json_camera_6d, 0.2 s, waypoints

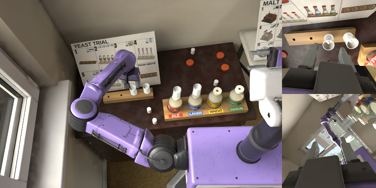R 476 -144 1060, -99 5 10, 9 89 45, 57. L -46 -50 1235, 11 46 88, 98 12 -18, 55. Base. Camera 1193, -11 -46 -88
{"right": {"position": [0.476, -0.144, 1.060], "rotation": [0.067, -0.459, 0.886, 0.087, 0.887, 0.453], "gripper": 0.057}, "left": {"position": [-0.046, -0.050, 1.235], "rotation": [0.187, -0.879, 0.439, 0.976, 0.118, -0.181], "gripper": 0.055}, "base": [0.000, 0.000, 0.000]}

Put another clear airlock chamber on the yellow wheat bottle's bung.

{"right": {"position": [0.477, -0.144, 1.060], "rotation": [0.067, -0.459, 0.886, 0.087, 0.887, 0.453], "gripper": 0.057}, "left": {"position": [-0.045, -0.044, 1.245], "rotation": [0.187, -0.879, 0.438, 0.976, 0.118, -0.181], "gripper": 0.055}, "base": [0.000, 0.000, 0.000]}
